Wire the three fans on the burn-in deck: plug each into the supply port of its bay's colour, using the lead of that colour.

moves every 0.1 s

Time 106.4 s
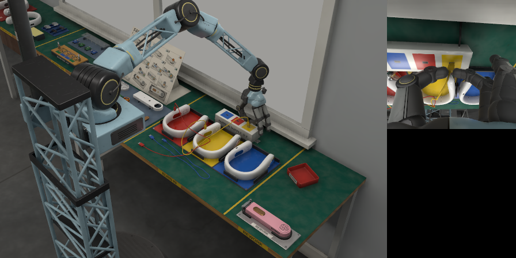C539 R578856704493599487572496430008t500481659i530595676m500512660r470595676e497713691

R500498499500500501500i500502499r500502499
R500498499502500502500i500504498r500503498
R501499499504500504500i500505498r500504498
R502499498505500505500
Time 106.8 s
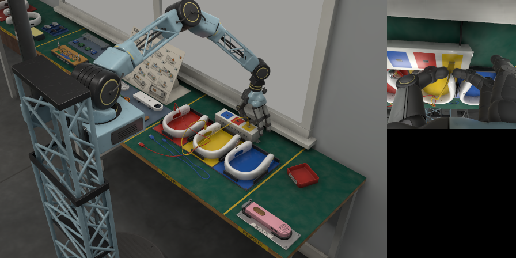C539 R578855704490599489572500430008t500481659i530597675m500513660r470597675e500712689

R502500499505500506500
R502500499505500505500
R501500499504500504500
R501499499503500503500
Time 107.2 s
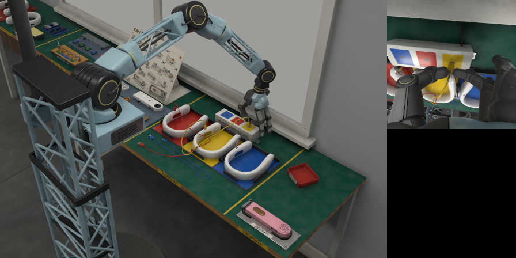C539 R579855704483598496571510431008t500481659i530599674m500513660r470599674e506712684

hold
R500501500
hold
R500501500
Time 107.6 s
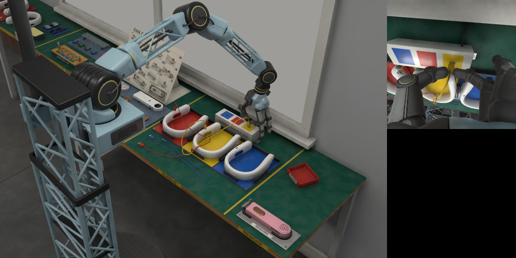C539 R579855704481598497571512431008t500481659i530599674m500513660r470599674e507712683

R500501500
R500502500
R500502500
Rm500493497
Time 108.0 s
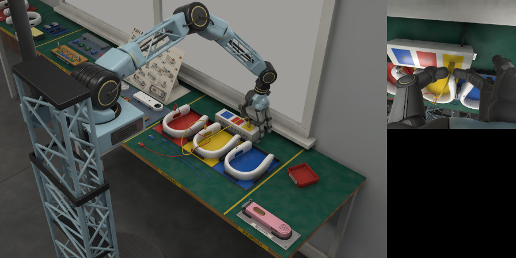C539 R579856704481598497571512431008t500481659i530599674m500513660r470599674e507712683

R500503499t500505497i500498501m500492497r500498501
Rt500506497i500497501m500491496r500497501
R500500500t500507496i500496502m500490495r500496502
Rm500489495
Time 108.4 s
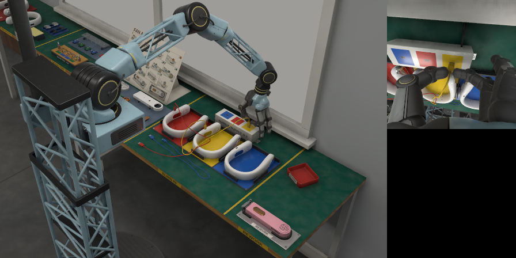C539 R579856704481598497571512431008t500481659i530596676m500513660r470596676e507712683

hold
hold
hold
hold
R499501500t500506497i500499500m500491496r500499500
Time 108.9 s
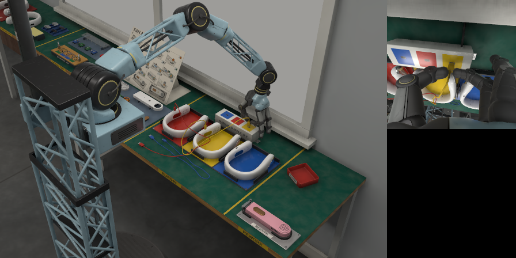C539 R579856704481598497571512431008t500481659i530595676m500513660r470595676e507712683

R500503500m500492496
R500504500m500491496
R500505499t500508496m500489495
R500505499t500509495m500488494
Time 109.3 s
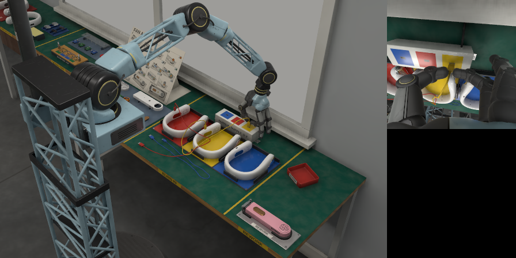C539 R579856704481598497571512431008t500481659i530594676m500513660r470594676e507713683

R500506500t500510495m500486493
R500507500t500511494m500485492
R500508499m500483491
R499508499
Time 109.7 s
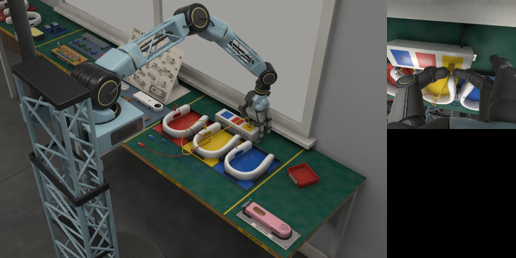C539 R579857704481598498571512431008t500481659i530594676m500513659r470594676e507714683

R499509499
R499510499
R499511498
R500512498
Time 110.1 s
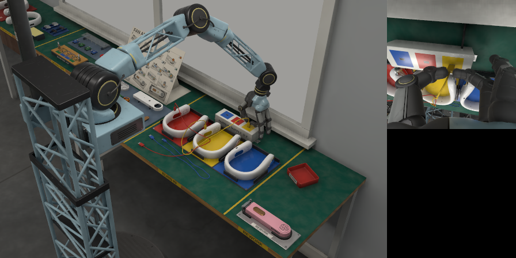C539 R579858704481598498571512431009t500480658i530594676m500512659r470594676e508714683

R500511498
hold
hold
Rt500515493m500481490
R500510498t500515492m500480489
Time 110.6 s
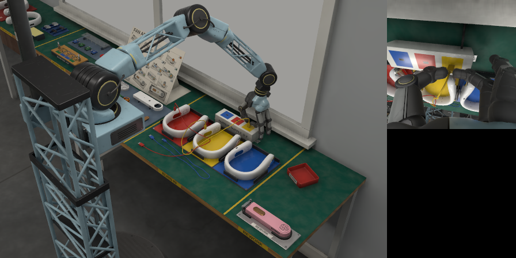C539 R579858704481598498571512431009t500480658i530594676m500512659r470594676e508715683

hold
R500511498
R500511498
hold
